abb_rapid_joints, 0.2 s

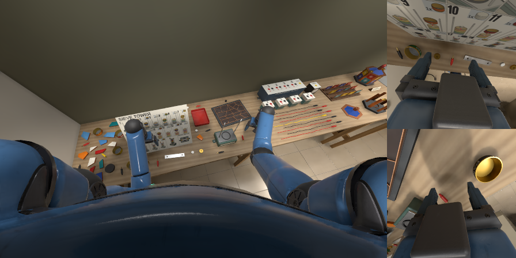R joints 21 28 59 0 -87 -2, 561 -399 55, 0 0 -100, -33 -94 0, 75. L joints 14 -5 119 0 -113 0, 380 292 143, 0 0 -100, 25 -97 0, 94. Torso joints 815. Base. Camera 96 3 883, 48 2 -87, 5 -100 0
T_ROB_R: MoveAbsJ [20.9,27.5,59.0,0.2,-86.6,-1.8], vmax, fine, tool0;
T_ROB_R: g_MoveTo 75.0;
T_ROB_L: MoveAbsJ [14.4,-5.3,118.6,0.0,-113.3,-0.2], vmax, fine, tool0;
T_ROB_L: g_MoveTo 94.0;
Set_torso [815.4];
Set_base [0.0,0.0,0.0];

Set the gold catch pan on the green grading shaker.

T_ROB_R: MoveAbsJ [21.0,27.4,59.2,0.2,-86.7,-1.6], vmax, fine, tool0;
Set_base [0.0,0.1,0.0];
